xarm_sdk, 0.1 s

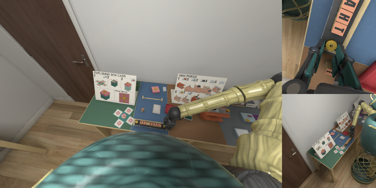R 408 -210 47, 0 1 -100, 100 -8 0, 28. Base. Camera 126 0 820, 62 1 -78, 2 -100 0
arm.set_servo_cartesian([408.0, -209.5, 46.9, 179.8, -0.5, 85.5])
arm.set_gripper_position(210)
base.move(0.0, 0.0, 0.0)

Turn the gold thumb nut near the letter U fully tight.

arm.set_servo_cartesian([408.1, -208.9, 53.6, 179.9, -0.5, 85.4])
arm.set_gripper_position(279)
